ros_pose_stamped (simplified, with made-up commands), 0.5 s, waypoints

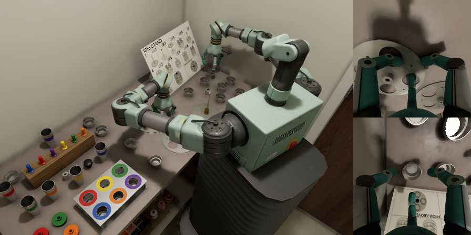R 654 -296 79, 0 0 -100, 0 100 0, 74, tips 0 -45 146, 39 23 147, -39 22 147. L 494 139 1, 0 0 -100, -12 -99 0, 39, tips 0 27 133, 24 -14 133, -23 -14 133. Base. Camera -311 625 969, 57 -40 -72, -54 -84 4
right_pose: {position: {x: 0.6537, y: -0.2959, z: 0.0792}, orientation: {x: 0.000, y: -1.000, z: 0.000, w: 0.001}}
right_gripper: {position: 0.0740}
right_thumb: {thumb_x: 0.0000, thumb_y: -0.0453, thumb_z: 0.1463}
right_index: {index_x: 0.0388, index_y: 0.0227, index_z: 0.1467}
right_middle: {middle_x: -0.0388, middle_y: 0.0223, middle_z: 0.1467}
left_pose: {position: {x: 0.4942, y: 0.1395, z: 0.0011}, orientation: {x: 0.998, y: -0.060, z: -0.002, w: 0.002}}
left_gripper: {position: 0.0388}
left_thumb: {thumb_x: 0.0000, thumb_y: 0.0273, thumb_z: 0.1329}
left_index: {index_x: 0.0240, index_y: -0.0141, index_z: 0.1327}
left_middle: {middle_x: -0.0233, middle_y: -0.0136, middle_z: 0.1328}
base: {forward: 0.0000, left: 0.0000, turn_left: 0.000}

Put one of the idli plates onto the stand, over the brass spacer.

right_pose: {position: {x: 0.6536, y: -0.2959, z: 0.0792}, orientation: {x: 0.000, y: -1.000, z: 0.001, w: 0.001}}
right_gripper: {position: 0.0743}
right_thumb: {thumb_x: 0.0000, thumb_y: -0.0454, thumb_z: 0.1463}
right_index: {index_x: 0.0391, index_y: 0.0229, index_z: 0.1467}
right_middle: {middle_x: -0.0387, middle_y: 0.0229, middle_z: 0.1467}
left_pose: {position: {x: 0.4810, y: 0.1077, z: 0.0558}, orientation: {x: 0.999, y: 0.051, z: 0.000, w: 0.000}}
left_gripper: {position: 0.0243}
left_thumb: {thumb_x: 0.0000, thumb_y: 0.0172, thumb_z: 0.1278}
left_index: {index_x: 0.0100, index_y: -0.0061, index_z: 0.1247}
left_middle: {middle_x: -0.0093, middle_y: -0.0047, middle_z: 0.1239}
